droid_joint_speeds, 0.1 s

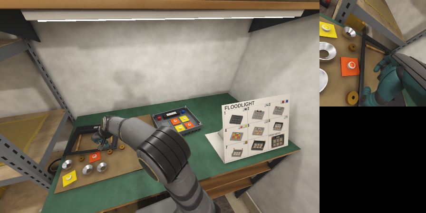R joints -46 21 -18 101 38 29 -47, 467 295 72, 0 -1 -100, 64 76 -1, 25, tips 13 14 91, 14 65 92, 5 37 62. Torso joints 494. Base. Camera 21 133 619, 75 -25 -62, -31 -95 0

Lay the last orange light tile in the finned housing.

[0.14, 0.24, 0.25, -0.04, 0.23, -0.14, -0.34, 0.68, 0.000, 0.000, 0.000, 0.000, 0.000, 0.000, 0.000, 0.000, 0.000, 0.000, 0.000, 0.000, 0.00]
